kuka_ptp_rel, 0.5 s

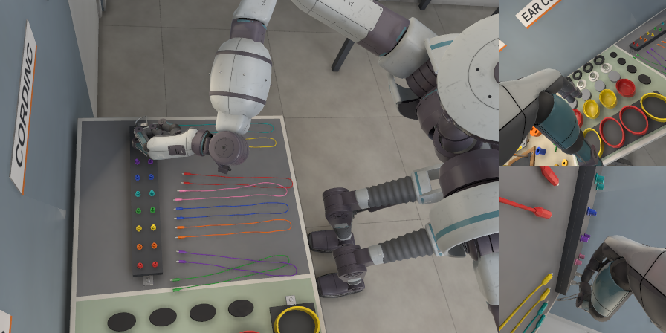R joints 141 31 -125 115 -157 93 -134, 811 -194 51, 40 -84 -38, 90 43 -1, 0, tips 24 49 133, 27 71 135, 9 54 88. L joints 5 69 76 133 89 -100 22, 435 518 253, 0 0 -100, -100 0 0, 119, tips 21 14 152, 30 -130 154, 6 -130 154. Torso joints 281. Base. Camera 805 437 1068, -22 -44 -87, -98 11 19

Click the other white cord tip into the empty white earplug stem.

R: PTP_REL {A1 -0.66, A2 -0.25, A3 -0.30, A4 -0.14, A5 -0.49, A6 0.16, A7 0.56}
R: SET_thumb({thumb_x 4.8, thumb_y 21.9, thumb_z -15.6})
R: SET_index({index_x 4.7, index_y -19.7, index_z -14.9})
R: SET_middle({middle_x 0.0, middle_y -0.4, middle_z -5.1})
L: PTP_REL {A1 -0.04, A2 0.08, A3 -0.09, A4 -0.05, A5 -0.04, A6 0.07, A7 0.03}
